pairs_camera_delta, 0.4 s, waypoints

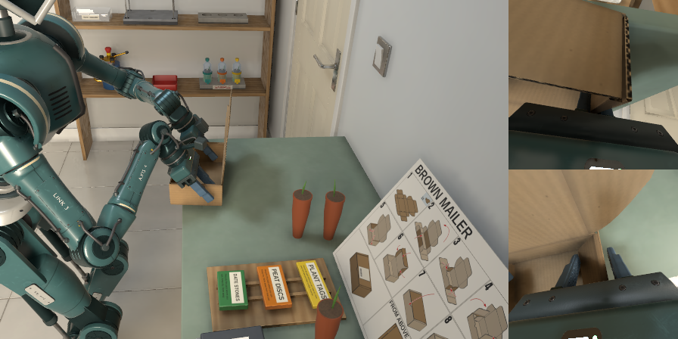R -119 55 1207, 58 67 46, 1 56 -83, 50. L -123 -45 1378, 58 68 45, -1 -55 83, 9. Base. Camera 1609, 5 -83 -55

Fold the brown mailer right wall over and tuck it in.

R: position x=+0 y=+6 z=-2 rotation rx=-0.3 ry=-0.2 rz=+0.2 grip=-42 | L: position x=-1 y=+3 z=+2 rotation rx=-0.3 ry=+0.2 rz=+0.4 grip=-9
